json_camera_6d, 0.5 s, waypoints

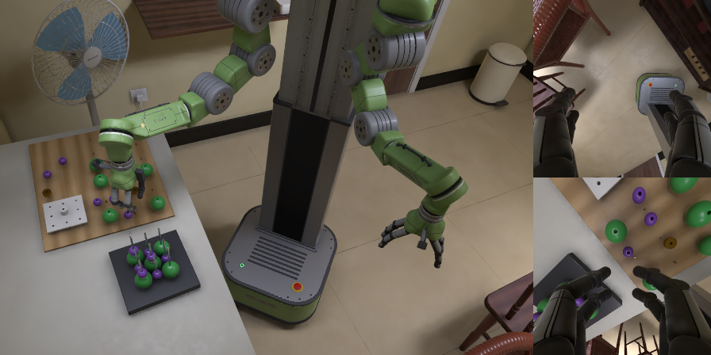R -388 64 1326, -8 67 74, 20 -71 67, 30, tips 18 -23 147, 18 23 147, -18 23 146, -18 -23 146. L 383 189 1233, -8 67 74, -93 -33 19, 126, tips 18 74 147, 18 -74 147, -18 -74 147, -18 74 147. Base. Camera 1993, 8 -67 -74
{"right": {"position": [-0.388, 0.064, 1.326], "rotation": [-0.977, -0.198, 0.079, 0.199, -0.714, 0.671], "gripper": 0.030, "thumb": [0.018, -0.023, 0.147], "index": [0.018, 0.023, 0.147], "middle": [-0.018, 0.023, 0.146], "ring": [-0.018, -0.023, 0.146]}, "left": {"position": [0.383, 0.189, 1.233], "rotation": [-0.370, 0.669, -0.645, -0.926, -0.326, 0.193], "gripper": 0.126, "thumb": [0.018, 0.074, 0.147], "index": [0.018, -0.074, 0.147], "middle": [-0.018, -0.074, 0.147], "ring": [-0.018, 0.074, 0.147]}, "base": [0.000, 0.000, 0.000]}

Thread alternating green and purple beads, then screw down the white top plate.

{"right": {"position": [-0.396, 0.072, 1.367], "rotation": [-0.997, -0.065, -0.048, 0.016, -0.738, 0.675], "gripper": 0.030, "thumb": [0.018, -0.022, 0.147], "index": [0.018, 0.023, 0.147], "middle": [-0.018, 0.023, 0.146], "ring": [-0.018, -0.023, 0.146]}, "left": {"position": [0.383, 0.188, 1.233], "rotation": [-0.370, 0.668, -0.646, -0.926, -0.326, 0.193], "gripper": 0.126, "thumb": [0.018, 0.074, 0.147], "index": [0.018, -0.074, 0.147], "middle": [-0.018, -0.074, 0.147], "ring": [-0.018, 0.074, 0.147]}, "base": [0.000, 0.000, 0.000]}
